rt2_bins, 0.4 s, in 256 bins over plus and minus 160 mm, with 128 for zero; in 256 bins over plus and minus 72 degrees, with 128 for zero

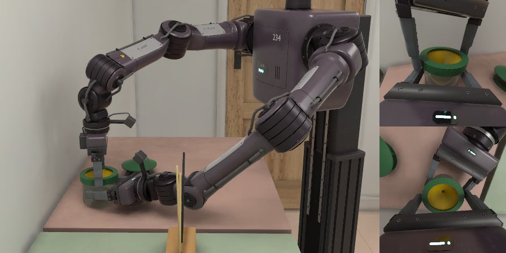R 628 -31 929, 0 0 -100, 25 97 0, 108. L 625 -27 893, 66 -73 -17, -74 -67 0, 89. Base. Camera 847 1137 1406, -36 -89 -28, -93 38 0

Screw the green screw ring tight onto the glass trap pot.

0 128 128 128 128 127 130 5 128 128 128 128 128 128 63 128 128 128
